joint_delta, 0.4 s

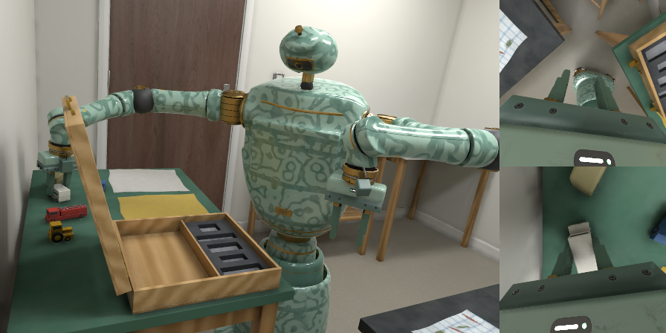R joints 99 72 -97 72 -126 95 -102, 506 -591 28, -3 -16 -99, -97 25 -1, 34. L joints 116 55 -98 114 -118 108 -153, 482 249 138, 1 0 -100, 4 -100 0, 44. Torso joints 211. Base. Camera 1248 352 464, -88 -39 -26, -44 89 12

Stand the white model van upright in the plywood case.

R533508499514481541473498 L500501500501500500500500 B500500500
